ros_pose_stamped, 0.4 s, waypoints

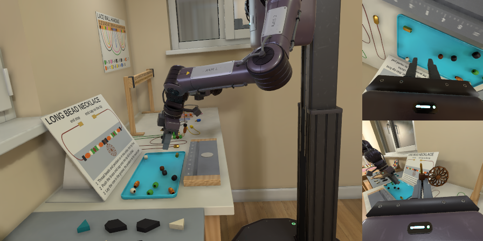R 431 -174 217, 71 71 1, 71 -71 -1, 4. L 481 166 90, 32 -21 -92, -20 94 -28, 26. Base. Camera 305 1141 417, 11 -96 -24, -99 -9 -8
right_pose: {position: {x: 0.4312, y: -0.1743, z: 0.2166}, orientation: {x: -0.653, y: -0.267, z: -0.654, w: 0.274}}
right_gripper: {position: 0.0038}
left_pose: {position: {x: 0.4813, y: 0.1660, z: 0.0903}, orientation: {x: -0.123, y: 0.973, z: -0.126, w: 0.150}}
left_gripper: {position: 0.0265}
base: {forward: 0.0000, left: 0.0000, turn_left: 0.000}

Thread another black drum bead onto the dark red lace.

right_pose: {position: {x: 0.4312, y: -0.1743, z: 0.2164}, orientation: {x: -0.653, y: -0.267, z: -0.654, w: 0.274}}
right_gripper: {position: 0.0000}
left_pose: {position: {x: 0.4828, y: 0.2282, z: 0.0603}, orientation: {x: -0.245, y: 0.968, z: -0.034, w: 0.039}}
base: {forward: -0.0002, left: 0.0002, turn_left: 0.000}
